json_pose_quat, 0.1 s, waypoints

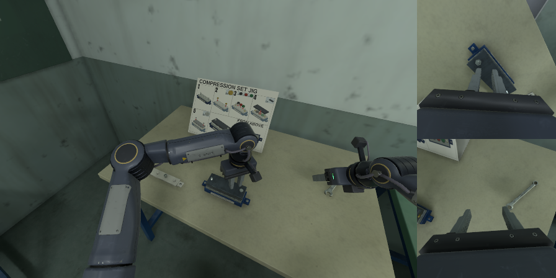R 444 -377 155, 56 5 -83, 9 -100 0, 68. L 452 -77 90, 0 0 -100, -36 93 0, 23. Base. Camera 57 2 645, 76 4 -65, 5 -100 0
{"right": {"position": [0.444, -0.377, 0.155], "rotation": [0.014, -0.955, -0.042, -0.293], "gripper": 0.068}, "left": {"position": [0.452, -0.077, 0.090], "rotation": [0.001, 0.185, -0.983, 0.000], "gripper": 0.023}, "base": [0.000, 0.000, 0.000]}

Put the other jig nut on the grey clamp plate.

{"right": {"position": [0.445, -0.376, 0.156], "rotation": [0.016, -0.955, -0.046, -0.293]}, "left": {"position": [0.467, -0.026, 0.093], "rotation": [0.001, 0.362, -0.932, 0.001]}, "base": [0.000, 0.000, 0.001]}
